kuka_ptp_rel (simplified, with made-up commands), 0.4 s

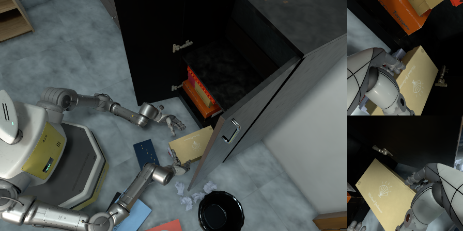R joints 71 14 -79 72 60 -38 125, 709 219 272, -16 86 -49, 79 -19 -58, 104, tips 9 -10 133, 25 112 135, 6 113 135, -11 113 131. L joints 5 30 -6 112 16 -59 135, 658 376 264, 79 -55 -27, -29 -72 63, 104, tips 9 10 133, 25 -112 135, 6 -113 135, -11 -113 131. Torso joints 111. Camera 735 -185 1608, -9 43 -90, 97 25 2

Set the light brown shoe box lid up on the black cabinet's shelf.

R: PTP_REL {A1 -2.16, A2 -6.63, A3 -0.79, A4 -12.79, A5 0.84, A6 4.95, A7 -5.25}
L: PTP_REL {A1 3.40, A2 -2.98, A3 -0.97, A4 -8.61, A5 -3.44, A6 0.71, A7 0.45}
